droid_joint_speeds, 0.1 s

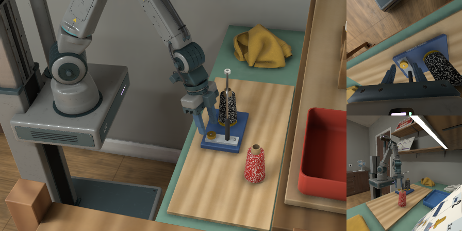R joints -24 24 -41 121 26 28 -9, 515 -105 929, 23 -12 -97, 44 90 -1, 46. Torso joints 494. Camera 731 -1211 1945, -21 73 -65, 97 22 -7

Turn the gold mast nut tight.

[-0.56, -0.42, -0.42, 0.25, -0.48, 0.10, 0.47, 0.52, 0.000]
